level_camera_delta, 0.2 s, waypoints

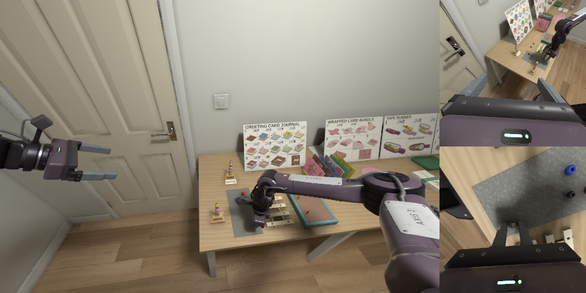R 166 708 310, 0 100 0, 18 0 98, 25. L -335 315 313, 62 62 48, 59 5 -81, 110. Base. Camera 734, 0 63 78, 100 0 0

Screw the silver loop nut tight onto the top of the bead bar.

R501509500500500500500 L500500500500500500500 B500500500
